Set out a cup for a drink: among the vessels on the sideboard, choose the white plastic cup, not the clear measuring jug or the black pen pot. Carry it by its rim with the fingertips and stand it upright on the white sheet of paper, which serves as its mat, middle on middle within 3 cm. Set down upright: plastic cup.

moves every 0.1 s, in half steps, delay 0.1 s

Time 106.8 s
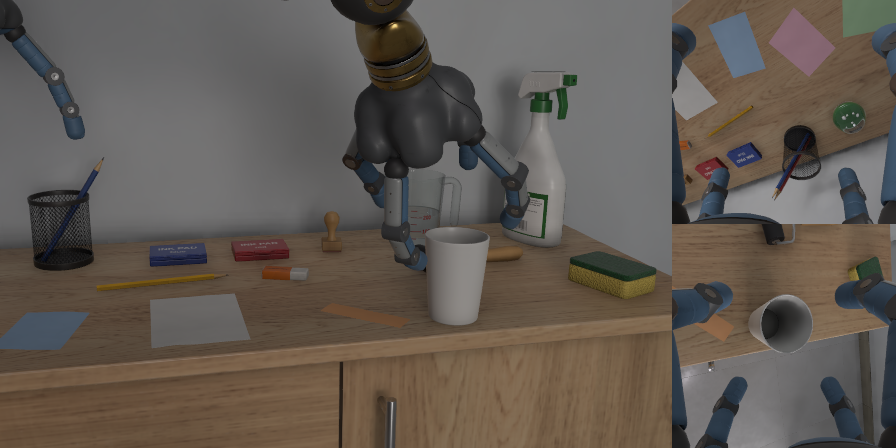C515 R529545448531581549584500446130t500425679i575500679m500575679r425500679e417458370 L398528456503600499413502451195t500610679i610500679m500390679r390500679e306472405

R510530515
R512534519
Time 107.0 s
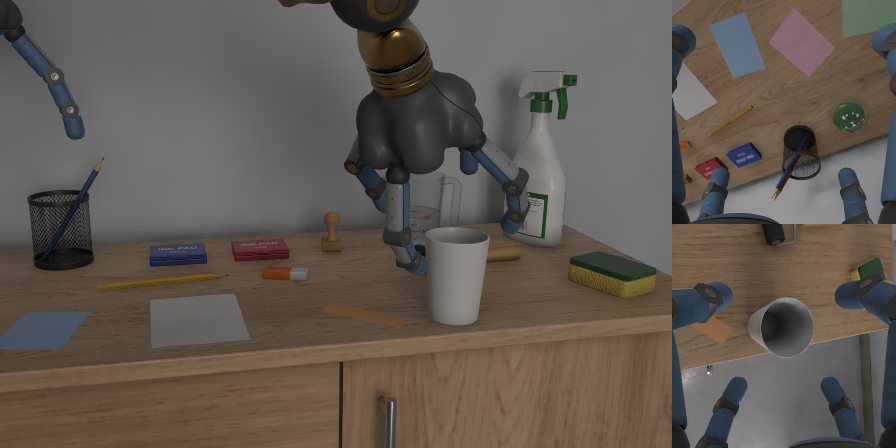C515 R530548450531581549584500446130t500425679i575500679m500575679r425500679e420458371 L398528456503600499413502451195t500610679i610500679m500390679r390500679e306472405

R512532519
R510526515
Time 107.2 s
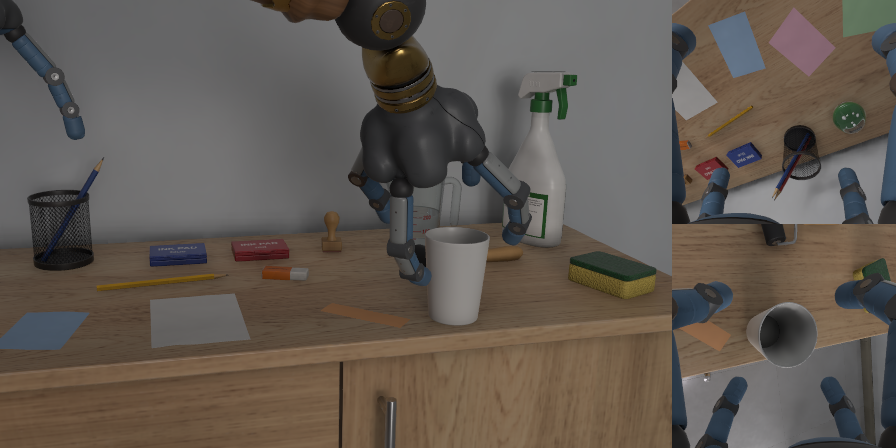C515 R532552452531582549584500446130t500425679i575500679m500575679r425500679e424458372 L398528456503600499413502451195t500610679i610500679m500390679r390500679e306472405

R507518509
R504512505503498499500
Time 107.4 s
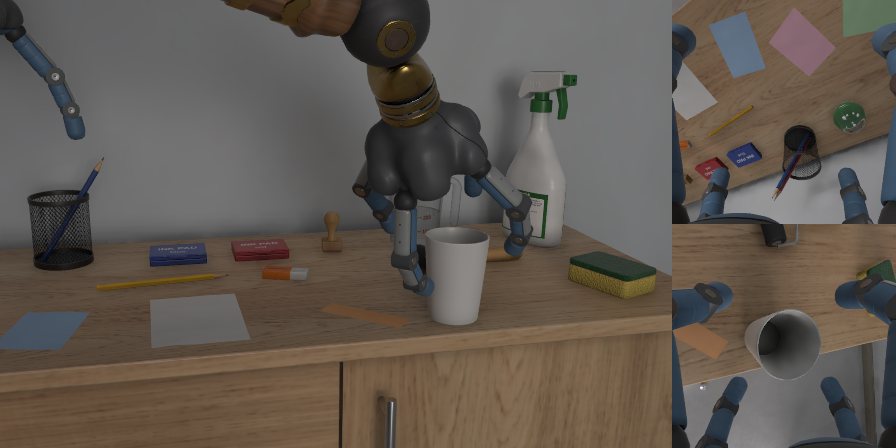C515 R533555454531581549584500446130t500425679i575500679m500575679r425500679e426458373 L398528456503600499413502451195t500610679i610500679m500390679r390500679e306472405

R502506501
hold
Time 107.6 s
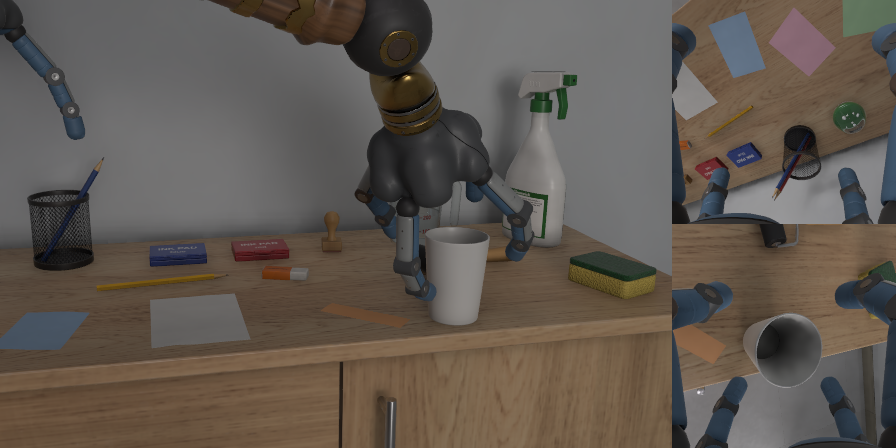C515 R533556455531581550585500447130t500425679i575500679m500575679r425500679e427459372 L398528456503600499413502451195t500610679i610500679m500390679r390500679e306472405

hold
hold
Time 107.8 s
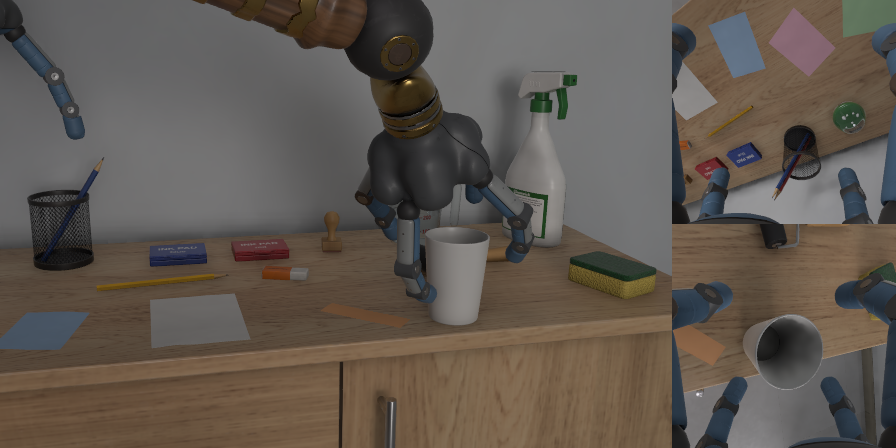C515 R533556455531581550585500447130t500425679i575500679m500575679r425500679e427459372 L398528456503600499413502451195t500610679i610500679m500390679r390500679e306472405

Rt500514501m500490500
Rt500511502m500496502
Rt500511501m500496502
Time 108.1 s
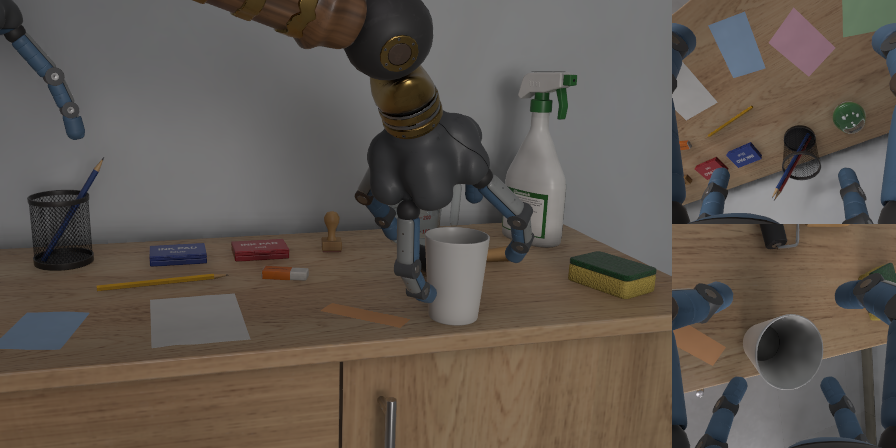C515 R533556455531581550585500447119t500432680i575500679m500571679r425500679e427459372 L398528456503600499413502451195t500610679i610500679m500390679r390500679e306472405

Rt500512501m500496502
Rt500512500m500495502
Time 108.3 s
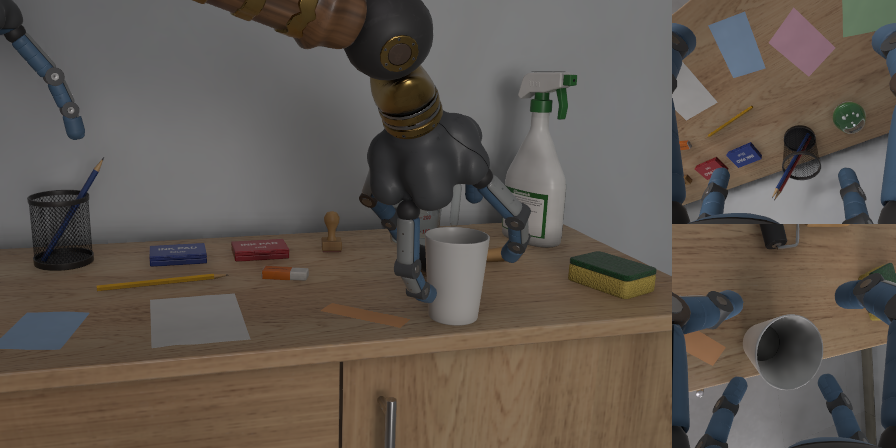C515 R533556455531581550585500447113t500438680i575500679m500570681r425500679e427459372 L398528456503600499413502451195t500610679i610500679m500390679r390500679e306472405

Rt500512500m500494502
Rt500513499m500494501
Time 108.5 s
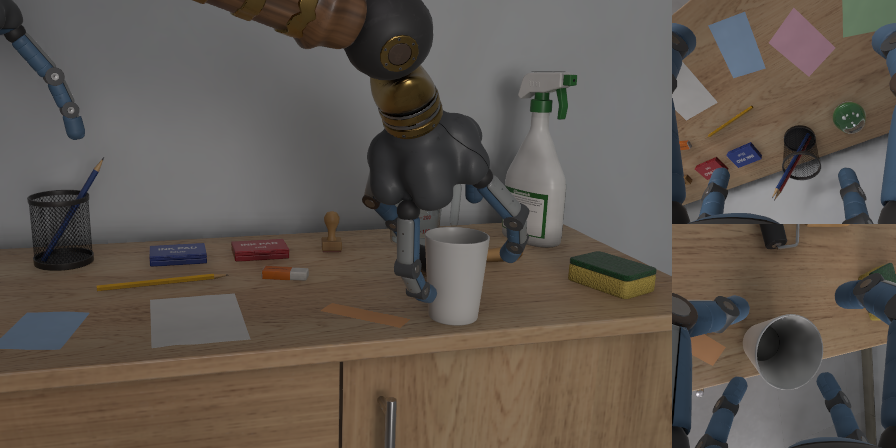C515 R533556455531581550585500447100t500447681i575500679m500566682r425500679e427459372 L398528456503600499413502451195t500610679i610500679m500390679r390500679e306472405

Rt500513499m500492501
Rt500511499m500491500
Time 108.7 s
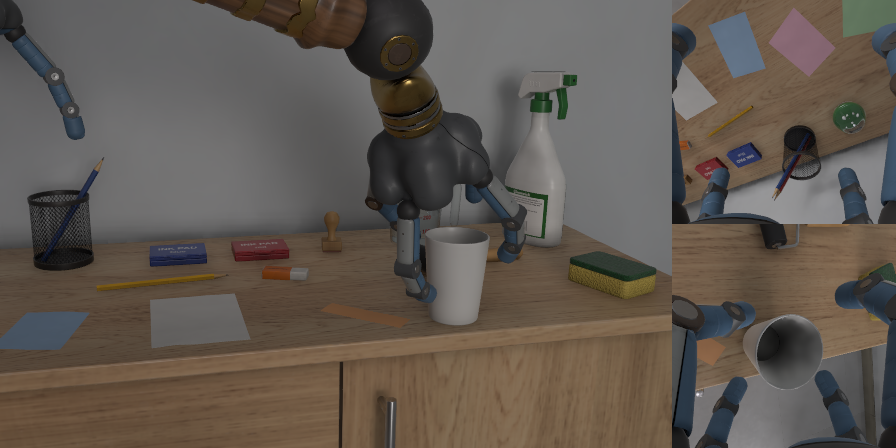C515 R533556455531581550585500447089t500455680i575500679m500563683r425500679e427459372 L398528456503600499413502451195t500610679i610500679m500390679r390500679e306472405

Rt500506499m500491500
Rm500491499
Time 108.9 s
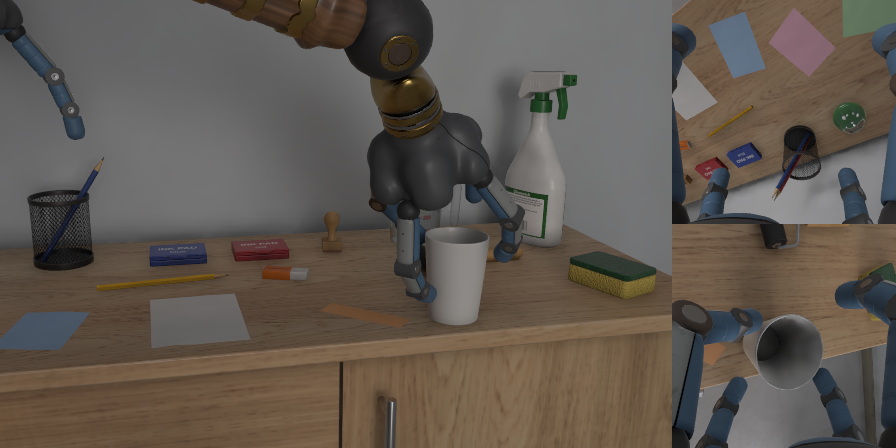C515 R533556455531581550585500447076t500461680i575500679m500557683r425500679e427459372 L398528456503600499413502451195t500610679i610500679m500390679r390500679e306472405

Rm500491499
Rm500492500
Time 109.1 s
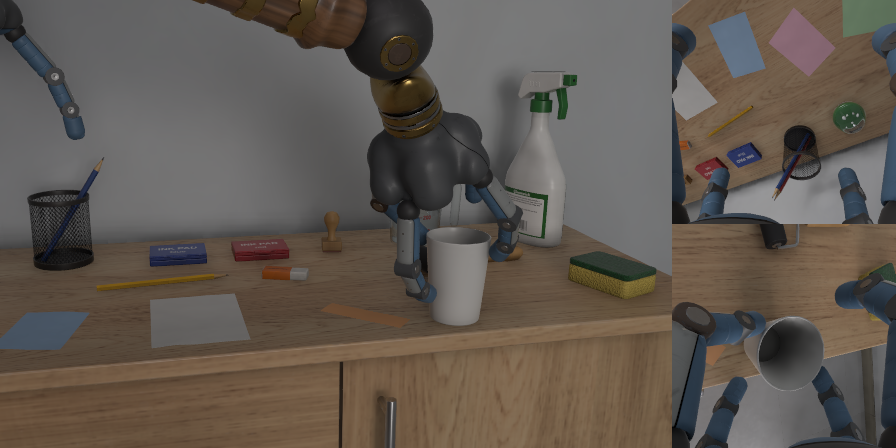C515 R533556455531581550585500447071t500462679i575500679m500553683r425500679e427459372 L398528456503600499413502451195t500610679i610500679m500390679r390500679e306472405

Rm500494500
Rt500502499m500494499
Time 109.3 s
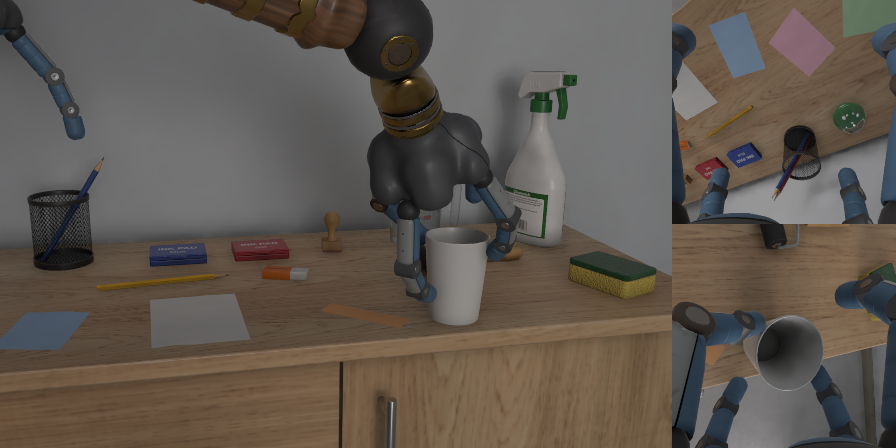C515 R533556455531581550585500447069t500462679i575500679m500550683r425500679e427459372 L398528456503600499413502451195t500610679i610500679m500390679r390500679e306472405

Rt500503499
Rt500505498
Rt500506498
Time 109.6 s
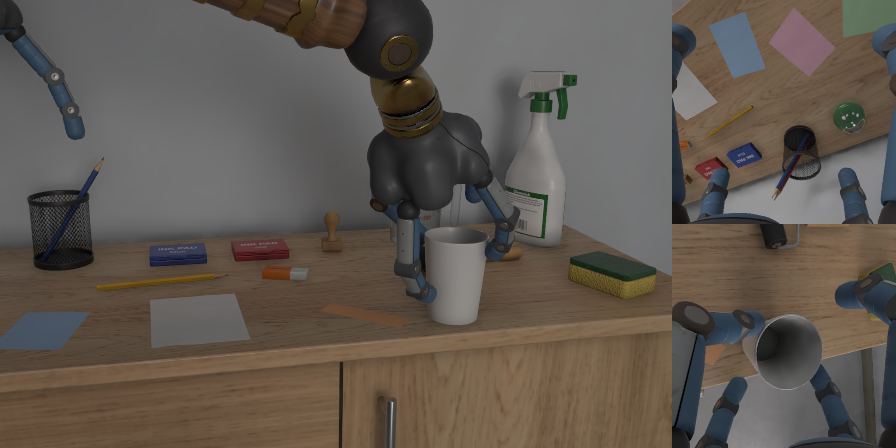C515 R533556455531581550585500447068t500461679i575500679m500550683r425500679e427459372 L398528456503600499413502451195t500610679i610500679m500390679r390500679e306472405

Rt500507497
hold
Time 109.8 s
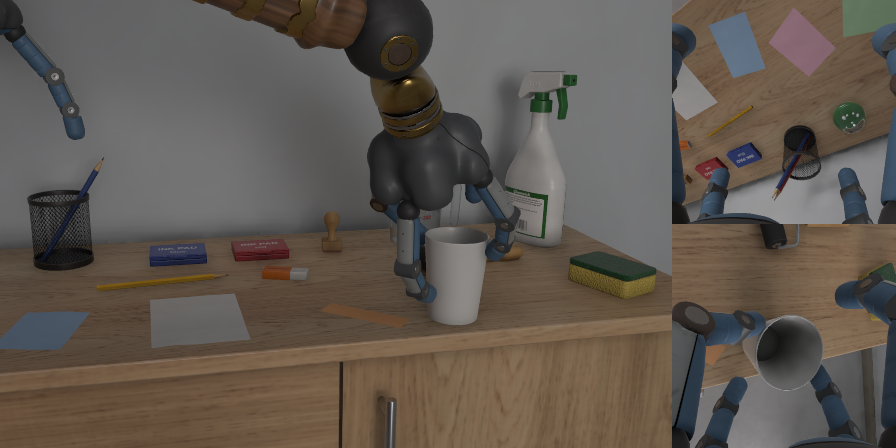C515 R533556455531581550585500447068t500463679i575500679m500550683r425500679e427459372 L398528456503600499413502451195t500610679i610500679m500390679r390500679e306472405

hold
R498484496e495490513
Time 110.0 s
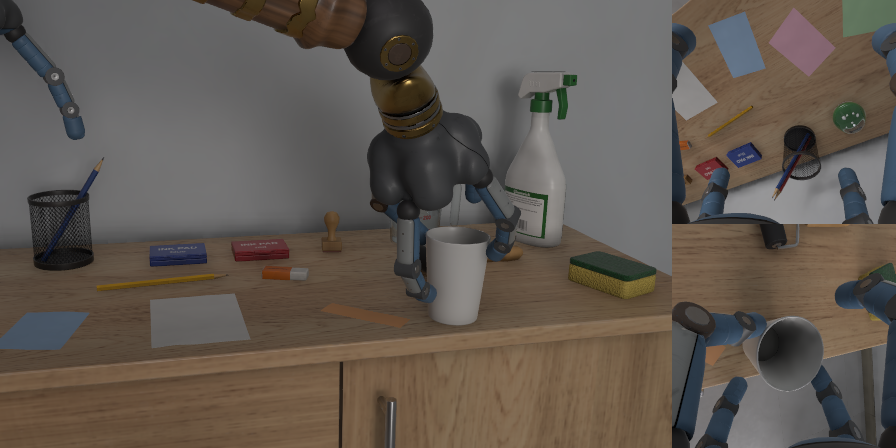C515 R533556455531581550585500447068t500464678i575500679m500551683r425500679e427459372 L398528456503600499413502451195t500610679i610500679m500390679r390500679e306472405

R490470497e481488512
R465466496500498500500
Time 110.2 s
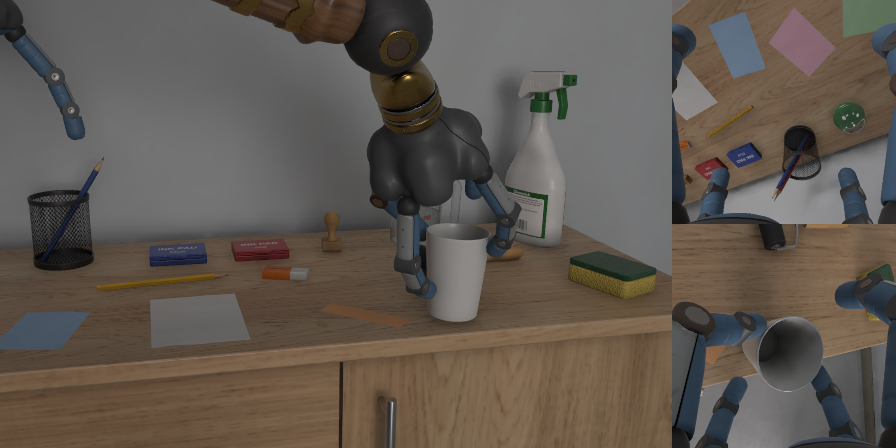C515 R532553455531581550585500447068t500464678i575500679m500551683r425500679e425458373 L398528456503600499413502451195t500610679i610500679m500390679r390500679e306472405

R441472493498494499500 L499498497
R423480492500490500500
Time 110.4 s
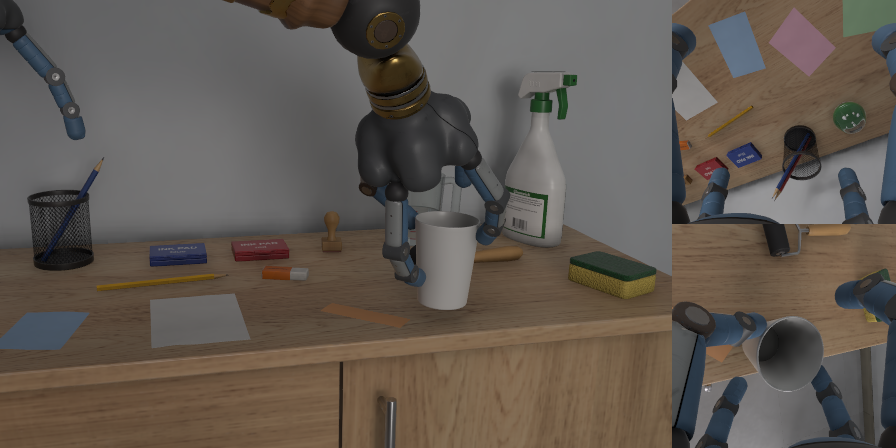C515 R526550455530581550586500449068t500464678i575500679m500551683r425500679e418458371 L398528456503600499413502451195t500610679i610500679m500390679r390500679e306472405

R415488491500488500500
R412494492499484502500
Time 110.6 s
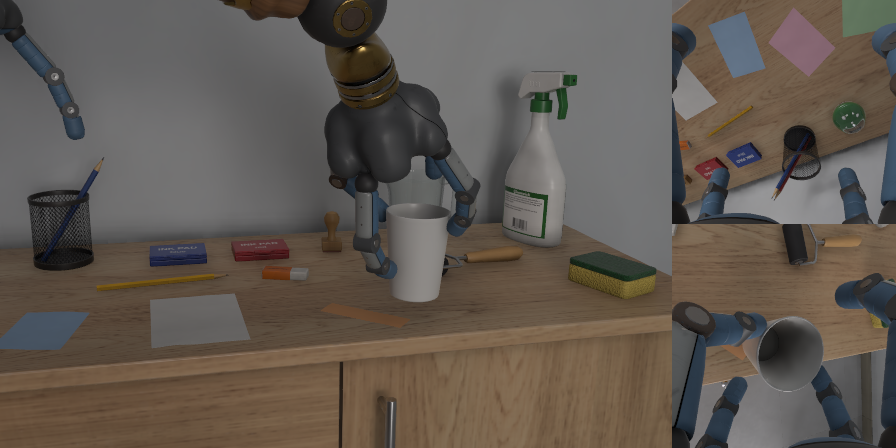C515 R516548454528581552588500453068t500464678i575500679m500551683r425500679e411459367 L398528456503600499413502451195t500610679i610500679m500390679r390500679e306472405

R411496493499482502500
R412498492500480500500
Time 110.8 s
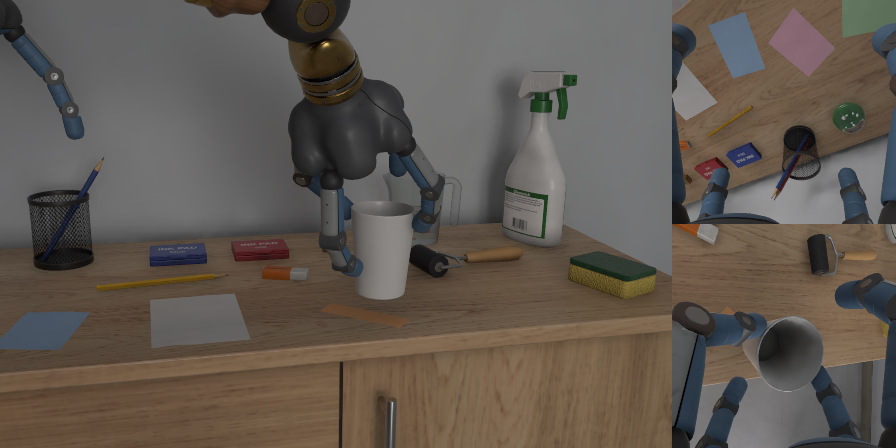C515 R506548453524581553591500459068t500464678i575500679m500551683r425500679e405460362 L398528456503600499413502451195t500610679i610500679m500390679r390500679e306472405

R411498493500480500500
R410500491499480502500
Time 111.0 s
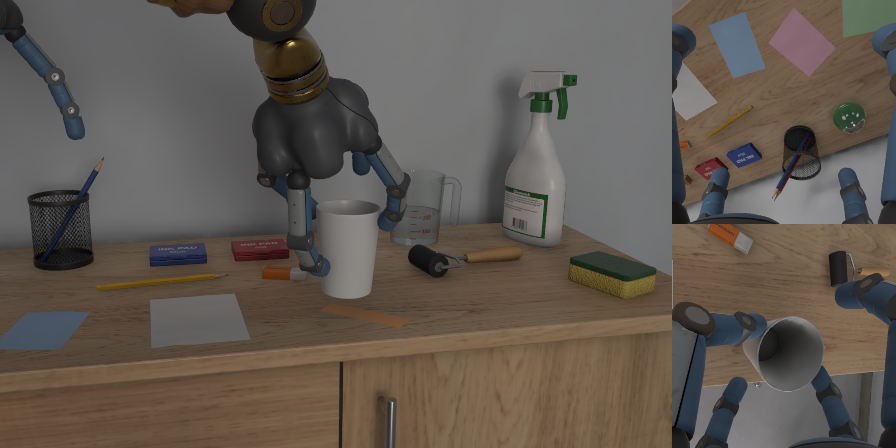C515 R496548453521581555594499466068t500464678i575500679m500551683r425500679e399461357 L398528456503600499413502451195t500610679i610500679m500390679r390500679e306472405

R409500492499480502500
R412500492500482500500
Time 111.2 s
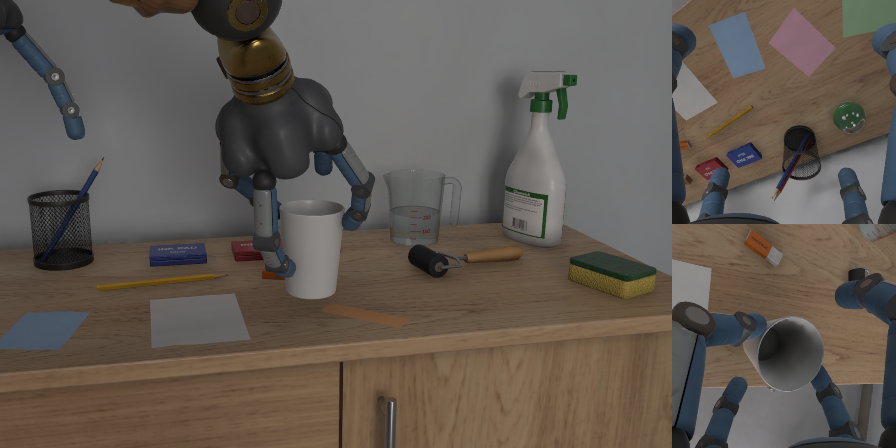C515 R486548452516581556596499473065t500465678i575500679m500550683r425500679e395462352 L398528456503600499413502451195t500610679i610500679m500390679r390500679e306472405

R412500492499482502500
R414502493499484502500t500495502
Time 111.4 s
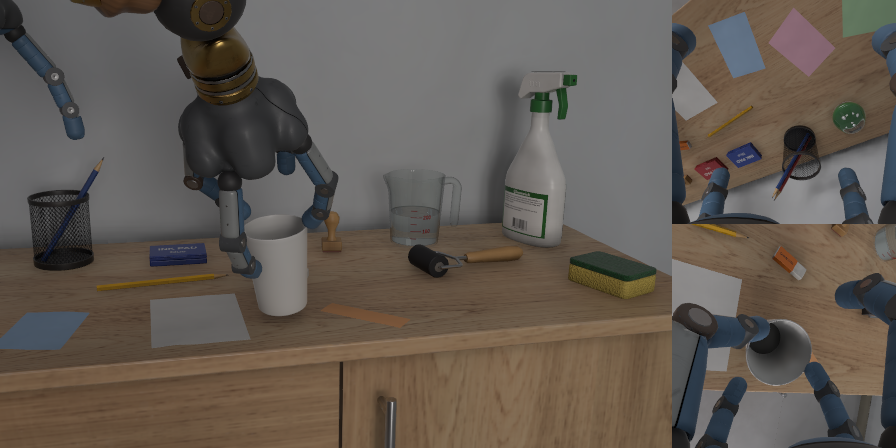C515 R476548451513581557598499479058t500468676i575500679m500546682r425500679e390462347 L398528456503600499413502451195t500610679i610500679m500390679r390500679e306472405

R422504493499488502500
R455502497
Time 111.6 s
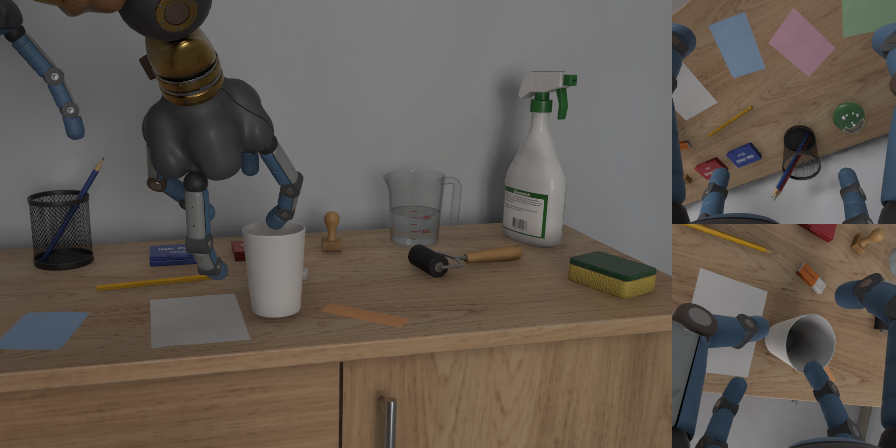C515 R467548451510581558599500484061t500464678i575500679m500545682r425500679e386461344 L398528456503600499413502451195t500610679i610500679m500390679r390500679e306472405

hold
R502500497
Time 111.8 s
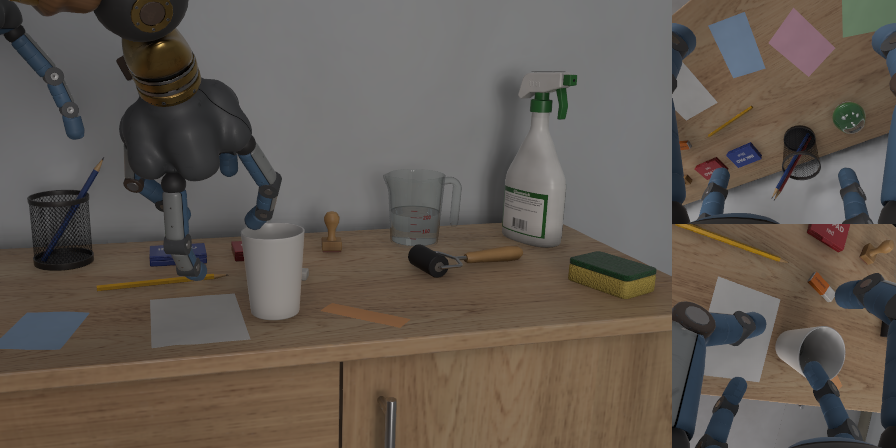C515 R465548451509581557599500485063t500463678i575500679m500545682r425500679e385461344 L398528456503600499413502451195t500610679i610500679m500390679r390500679e306472405

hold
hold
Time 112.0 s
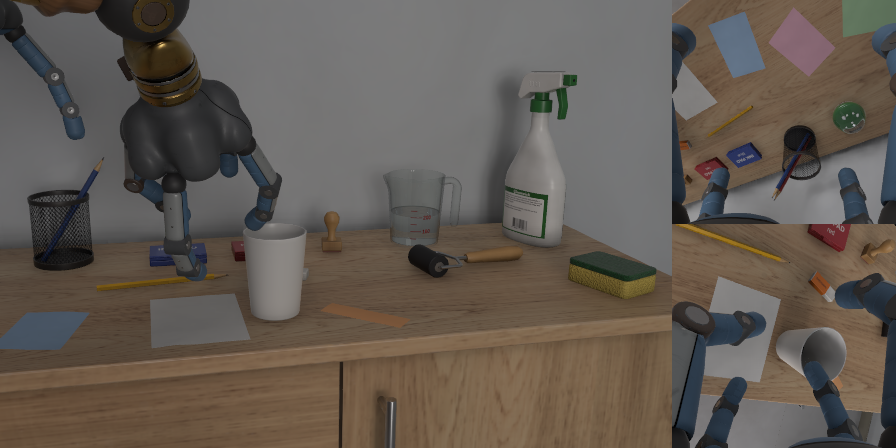C515 R466549451509581557599500485063t500463678i575500679m500545682r425500679e385461344 L398528456503600499413502451195t500610679i610500679m500390679r390500679e306472405

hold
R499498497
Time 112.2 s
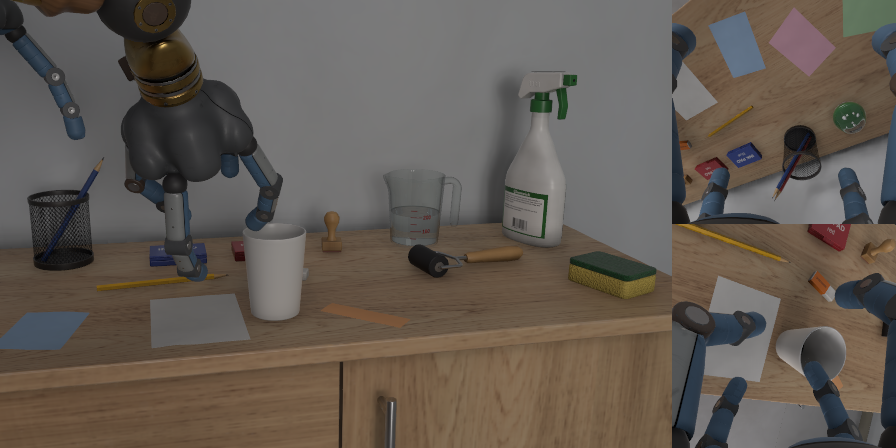C515 R466549451509581557599500485063t500463678i575500679m500545682r425500679e385461344 L398528456503600499413502451195t500610679i610500679m500390679r390500679e306472405

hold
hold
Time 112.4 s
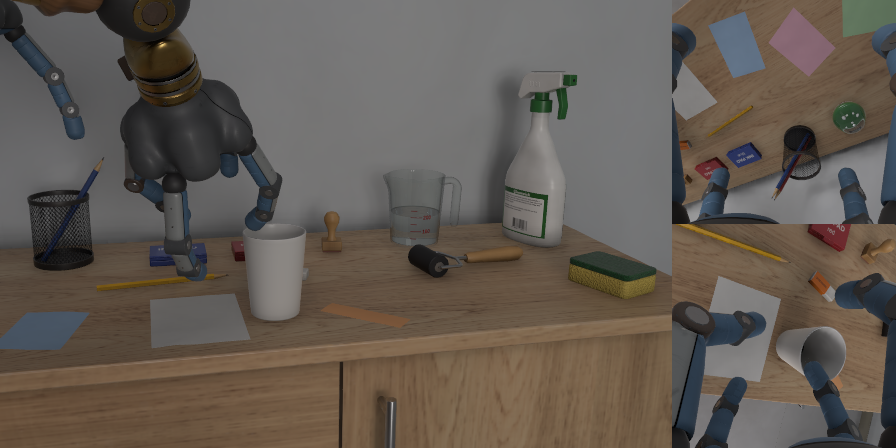C515 R465549451509581557599500485063t500463678i575500679m500545682r425500679e385461344 L398528456503600499413502451195t500610679i610500679m500390679r390500679e306472405

Rt500494500m500503500
Rt500492501m500503499
Rt500492501
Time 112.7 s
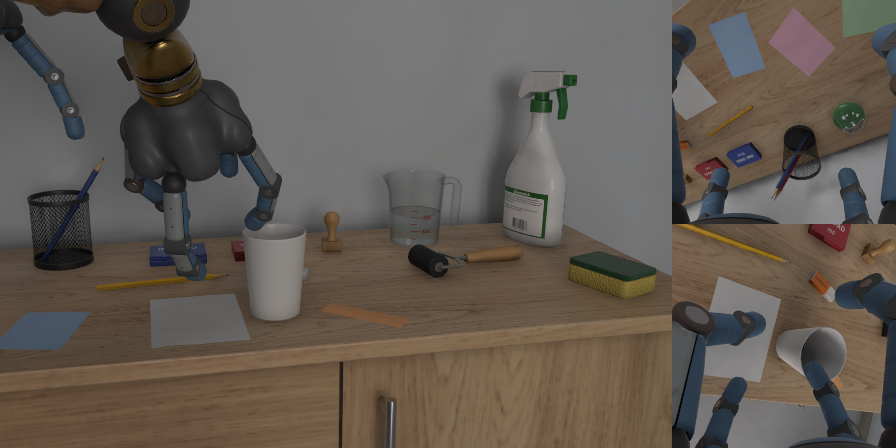C515 R465549451509582557599500485067t500460679i575500679m500546682r425500679e385461344 L398528456503600499413502451195t500610679i610500679m500390679r390500679e306472405

Rt500491501m500503499
Rt500491501m500503499
